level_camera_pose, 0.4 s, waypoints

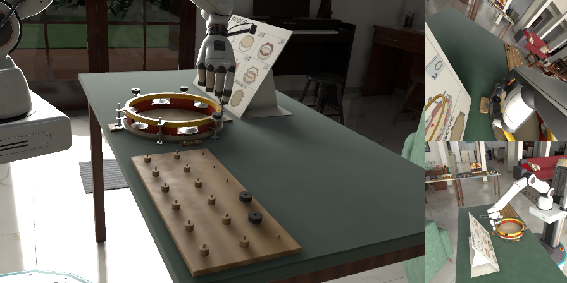R 51 371 1206, 0 100 -1, 5 -1 -100, 6, tips 19 47 154, 27 85 156, 9 63 89, -14 60 80, -31 60 73. Base. Camera 426, 2 38 92, 100 -6 0
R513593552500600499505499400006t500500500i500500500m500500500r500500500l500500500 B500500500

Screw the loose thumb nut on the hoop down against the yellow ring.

R513593552499600500494500400000t508516493i502486493r499502499l501499500 B500501500
